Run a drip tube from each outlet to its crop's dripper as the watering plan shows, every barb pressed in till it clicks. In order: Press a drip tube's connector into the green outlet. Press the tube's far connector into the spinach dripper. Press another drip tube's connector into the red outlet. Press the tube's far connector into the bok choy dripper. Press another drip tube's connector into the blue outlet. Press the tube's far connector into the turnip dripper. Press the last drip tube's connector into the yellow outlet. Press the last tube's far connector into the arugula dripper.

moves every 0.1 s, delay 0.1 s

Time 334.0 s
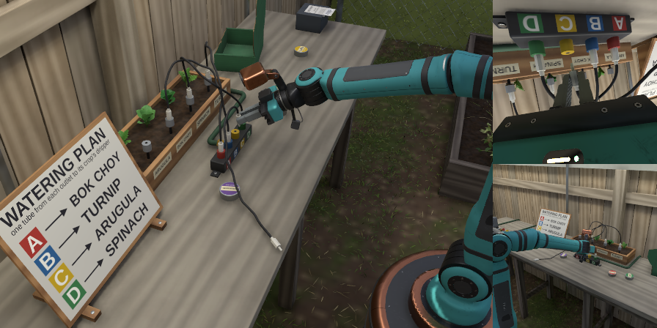C539 R496704550410544504496501400013

R498501501499502502500
hold
hold
R501499499
hold
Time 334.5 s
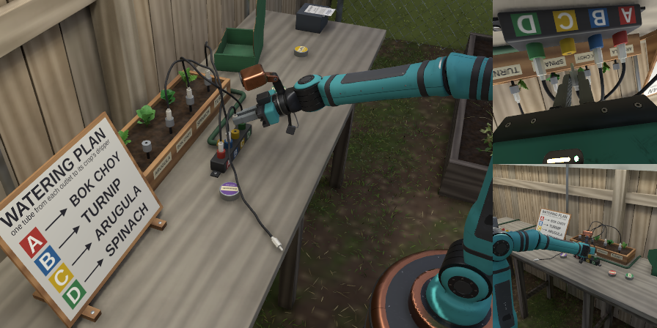C539 R495705551409541506493500400013

hold
R501504500
R501510500
R501513500
R500513500
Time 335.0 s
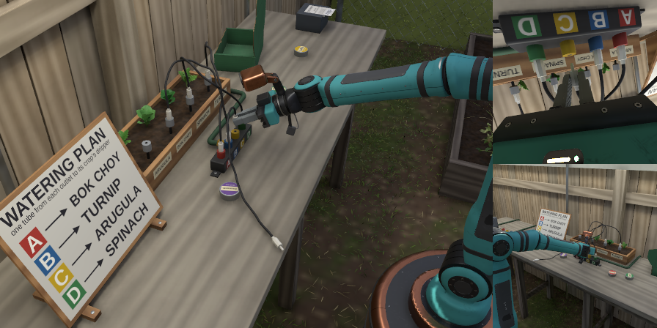C539 R495707551409541506493500400013

R501511499
R501511499
R501510499
R501512499
R501512499
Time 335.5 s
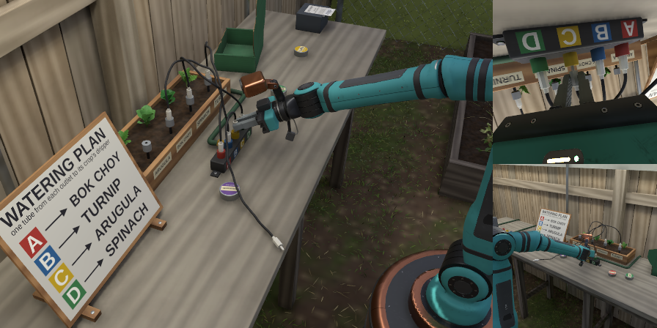C539 R495711551409540506493500400013

R501512499
hold
hold
R501507499
hold
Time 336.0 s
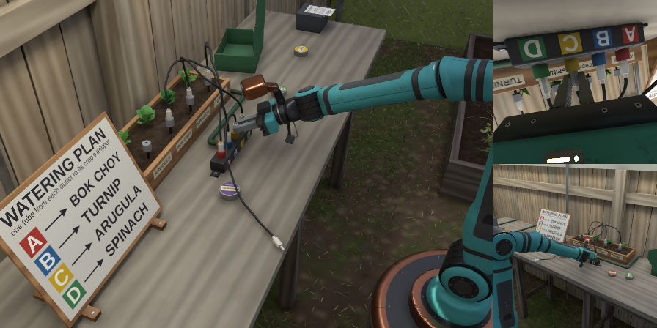C539 R495712551408540506493500400013

hold
hold
hold
R501504499
R501501499500500498515
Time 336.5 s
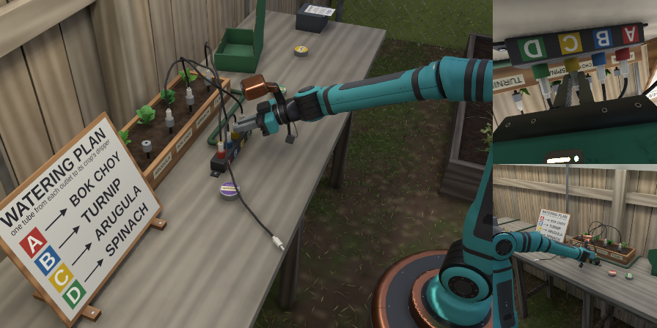C539 R495712551408540506493500400013

R501500499
hold
hold
hold
hold
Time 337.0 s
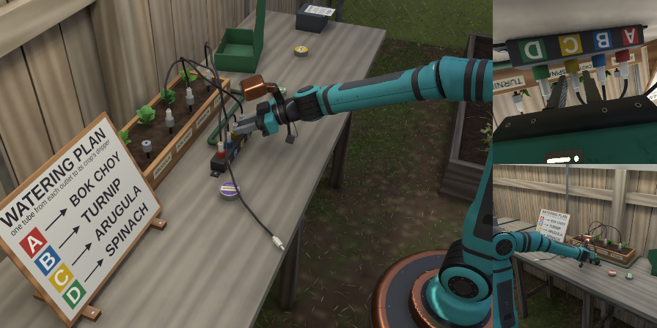C539 R495712551409541506493500400028

hold
hold
R510499499
R518498498499500499500
R525497496496503495500
R526495493493506491500
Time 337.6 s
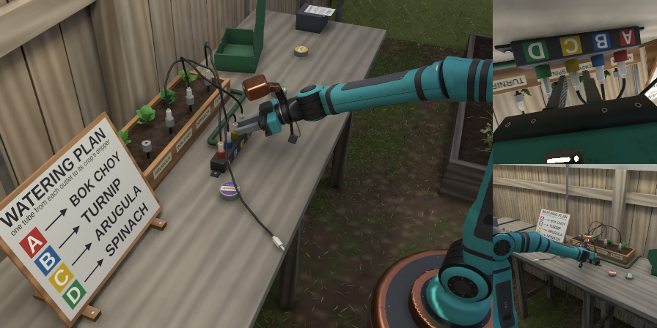C539 R500712550410543506492498400028

R526492489491508488500
R526489486490509486500
R527486481489509485500
R528485477489510485500
R530484470488510484500
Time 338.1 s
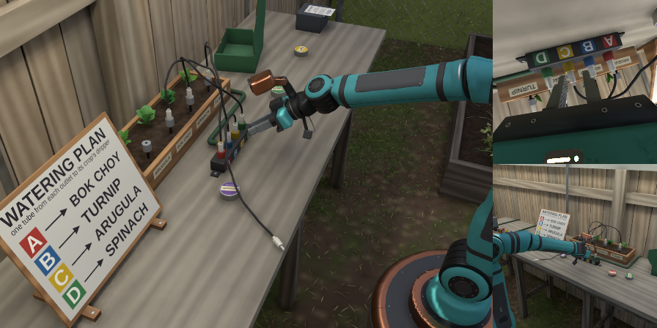C539 R509709544419559508481488403028

R532483465488511483500
R531485458487511482500
R530488454487511481500
R525492448487511480500
R521495444487511480500
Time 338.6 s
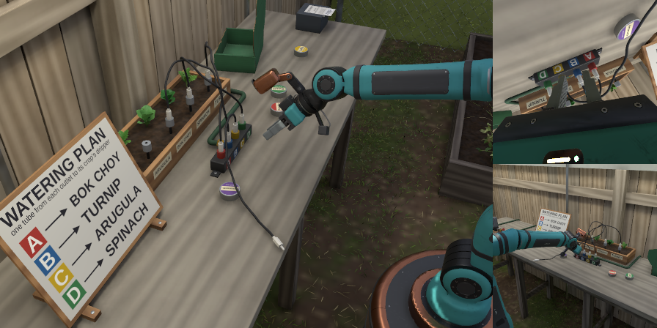C539 R521703526439579506461477411028

R516500439487511480500
R511504436487511480500
R506508432487510480500
R502511430488510480500
R498512428488510480500
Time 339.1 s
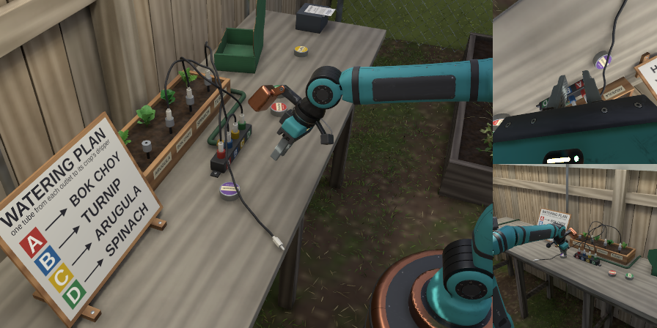C539 R524705503460592500444476421028

R497513427488510479500
R495514428488510479500
R495513430489510479500
R496513434489511479500
R497512438489511479500
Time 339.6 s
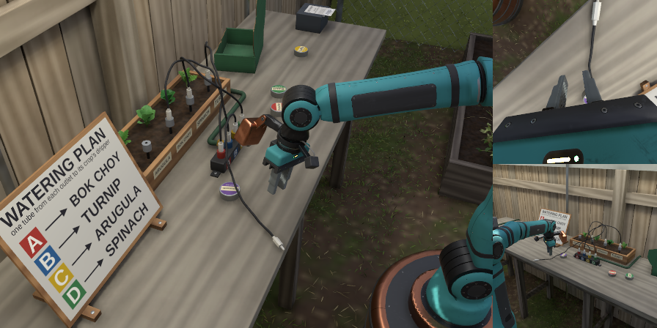C539 R522711474488599490426484435028

R499512445489511479500
R499512452489511479500
R501513463489511480500
R501513473490511481500
R502510484492508487500
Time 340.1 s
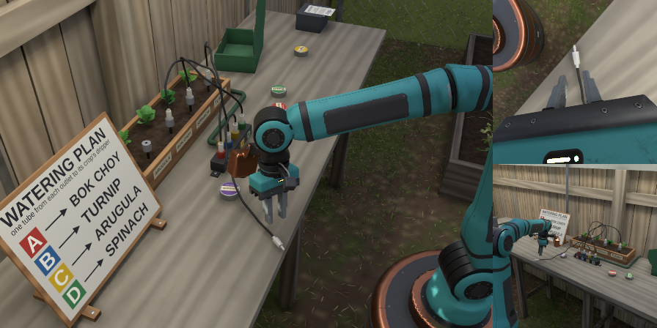C539 R521716458510597478415497447028

hold
hold
R501499499
R501499499500500499500
hold
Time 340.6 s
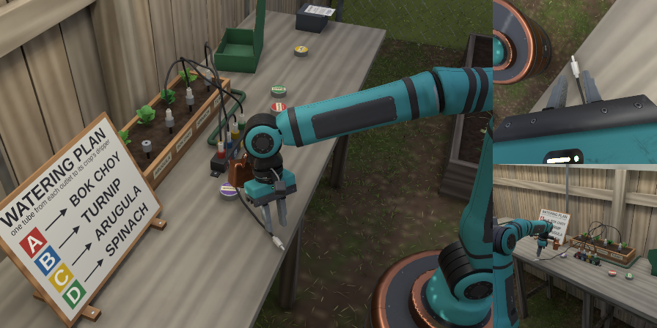C539 R521717456515595473413500451028

R501499500
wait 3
R501499501
hold
hold
R504510497500499501495
R506520494500498501500
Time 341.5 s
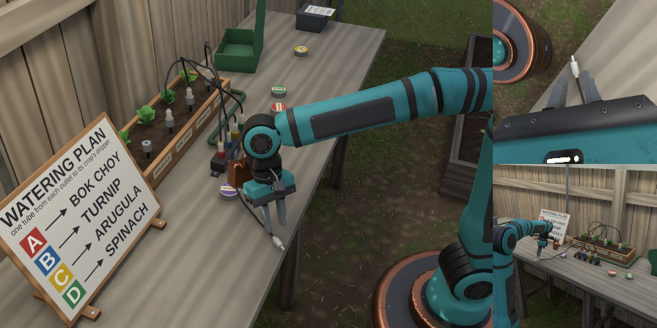C539 R521719456516595474413500450023

R507527492
R506526493
R504520496
R503513498
R502506499
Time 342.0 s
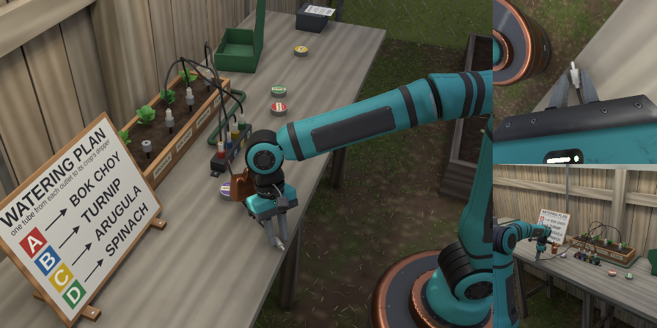C539 R523728454516595474414500449023

hold
R501500500
R501499500500500500477
hold
hold
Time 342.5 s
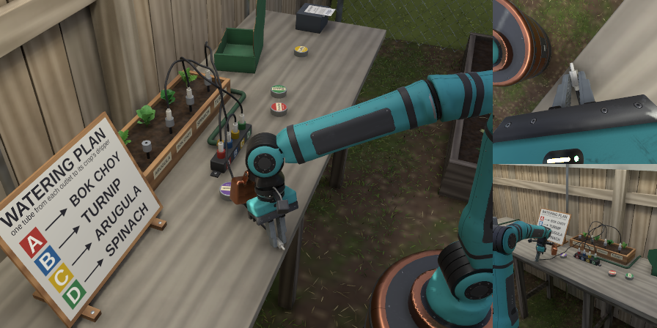C539 R523728453516595474414500449013

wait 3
R501493501
R500487502501500501500
R493481506506499504500
R485477511512497509500
R472475518518496512500
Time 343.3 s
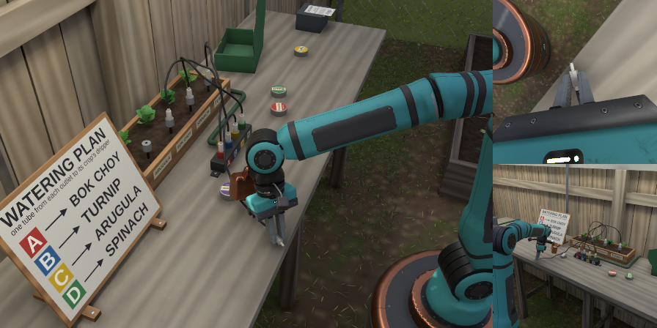C539 R521724455513597479414500448013

R462473525520495514500
R452471530521495515500
R446471535521495516500
R442471538521496517500
R441471539522496517500
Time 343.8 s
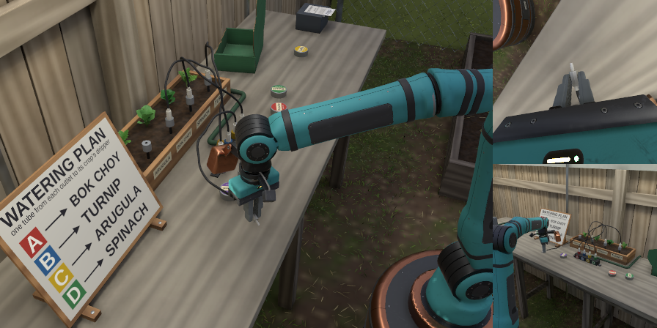C539 R503713466494600506418499443013

R440472541522496517500
R439473541522495517500
R439474542521495517500
R439475543521496517500
R440476545521496518500
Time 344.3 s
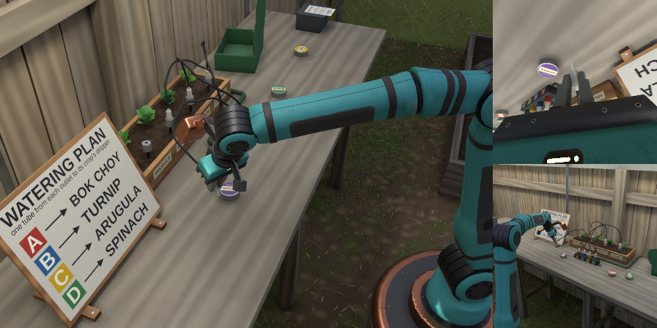C539 R477703484470589535422499437013

R441477547521496518500
R441477548520495519500
R442478548520495518500
R443479549520495518500
R445480548520495519500
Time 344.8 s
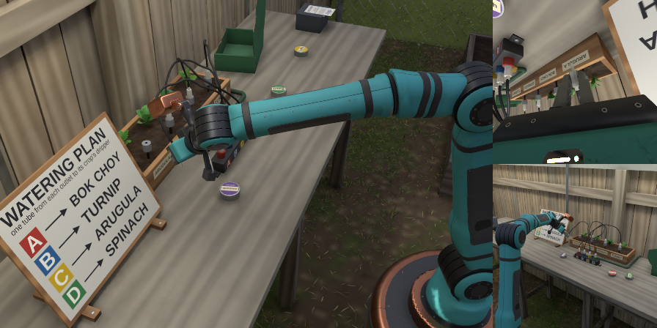C539 R456695501451570552426499433013

R450482546520495519500
R455485542520495519500
R464489535520496519500
R473494526518496517500
R484497516513497513500
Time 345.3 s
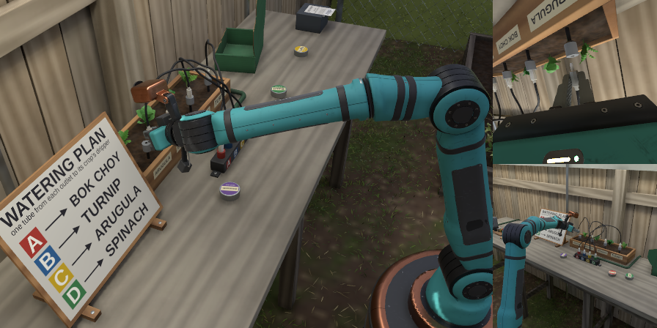C539 R438690517434540564430500428013

hold
R498498503
hold
hold
hold
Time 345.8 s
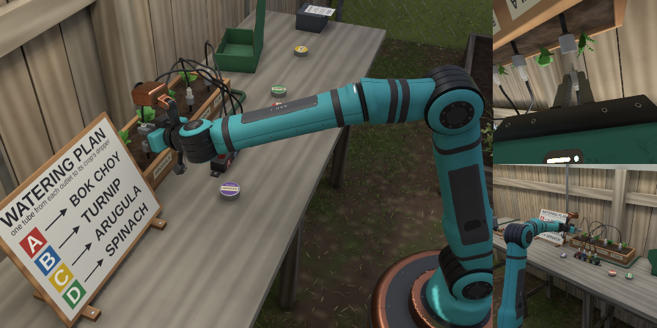C539 R436690519431531565431500427013

R501505499
R501511499
R501514499
R501513500
R502511500
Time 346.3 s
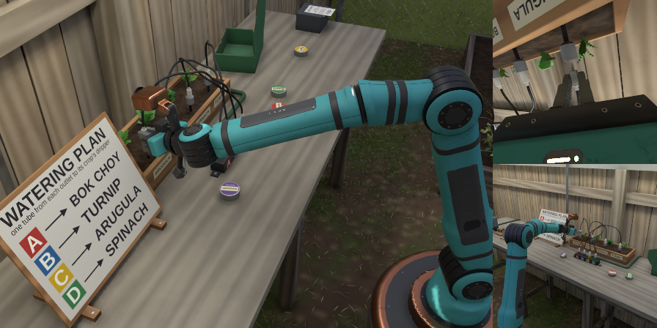C539 R436694518431531565431500427013

R502510500
R501511500
R501513501
R501512501
R501513501
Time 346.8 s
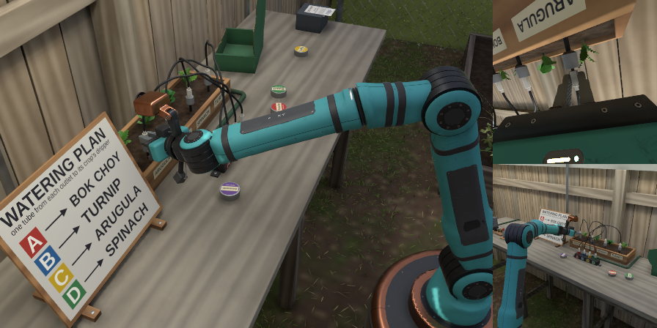C539 R436697518430530565432500427013

hold
hold
hold
R501505501
R501501501498500498515
hold
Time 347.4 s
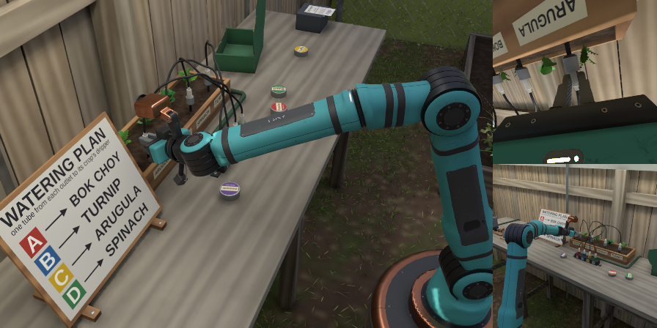C539 R436698518430530565432500427024

R501497501
hold
hold
hold
hold
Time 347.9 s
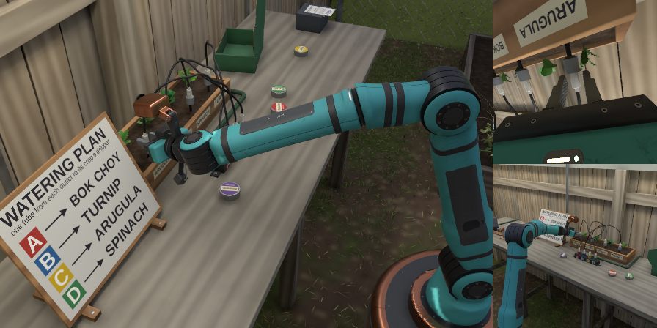C539 R436698518431532565432500427028

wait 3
R502497500
hold
hold
R508498494
R516497487
R527493477
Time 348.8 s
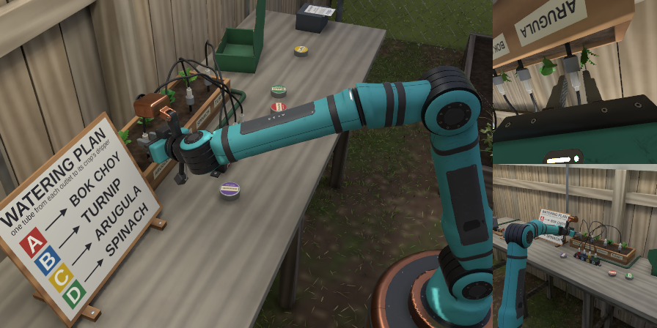C539 R439697516431531565432500427028

R535488470
R539483466
R539481466
R534480471
R528482477
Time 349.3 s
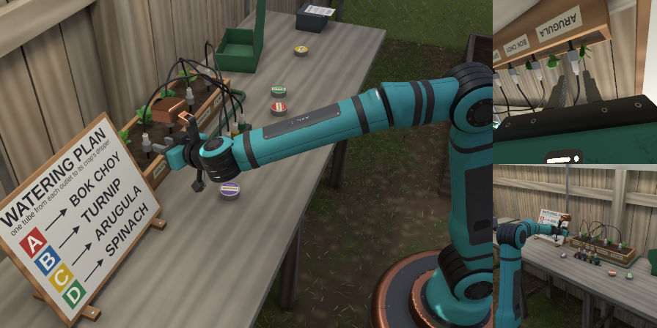C539 R451692504431531565432500427028

R518487485
hold
hold
hold
hold
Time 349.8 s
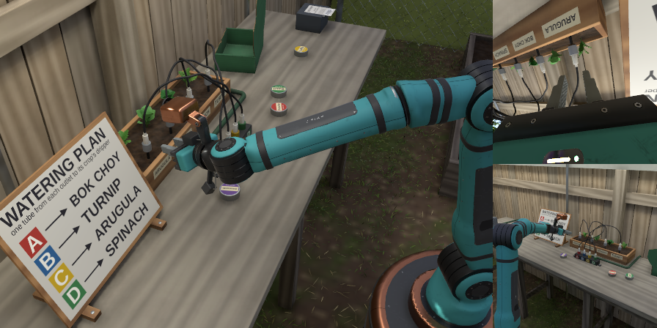C539 R455689500431531565432500427028

hold
hold
hold
hold
hold
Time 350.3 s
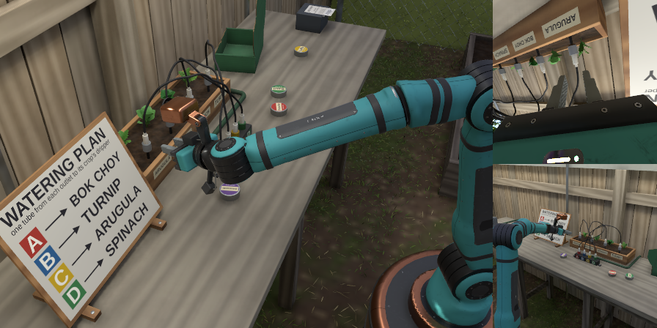C539 R455689500431532565432500427028

hold
hold
hold
hold
hold
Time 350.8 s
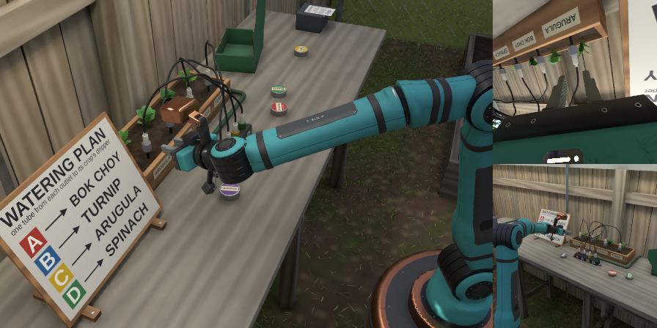C539 R455689500431532565432500427028

done
